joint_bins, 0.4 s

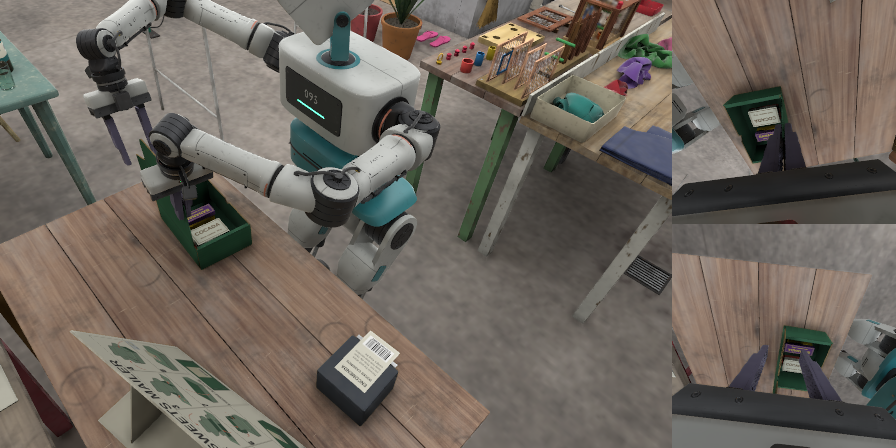R joints 124 49 -118 90 -55 80 -55, 490 -233 998, -1 28 -96, -100 1 1, 58. L joints 96 15 -82 76 -77 88 -33, 500 -15 976, -4 -27 -96, 100 -8 -2, 5. Torso joints 310. Base. Camera 774 745 1722, -50 -50 -71, -75 66 6

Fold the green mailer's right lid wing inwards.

117 121 134 76 128 149 90 116 128 128 128 128 128 128 128 0 128 128 128 128
